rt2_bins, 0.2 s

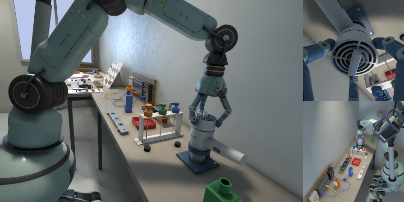R 447 -249 163, 0 0 -100, -49 87 0, 69, tips 0 -42 146, 38 21 146, -36 21 146. Base. Camera 61 -588 351, 44 85 -28, 89 -44 8

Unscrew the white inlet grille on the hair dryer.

0 128 128 128 128 128 166 158 128 113 137 145 138 142 111 138 142 128 128 128
